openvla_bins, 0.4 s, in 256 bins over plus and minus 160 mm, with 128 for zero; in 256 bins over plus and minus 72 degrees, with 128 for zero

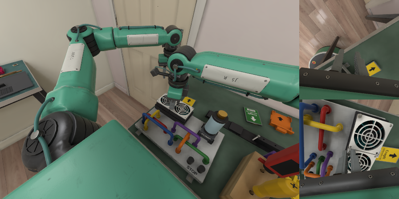R 100 26 486, 0 70 71, 30 -68 67, 8. L 102 -138 637, 0 70 71, 100 -4 4, 25. Base. Camera 472, 0 -70 -72

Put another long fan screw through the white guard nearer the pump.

128 133 134 128 128 128 1 128 128 128 128 128 128 57 128 128 128
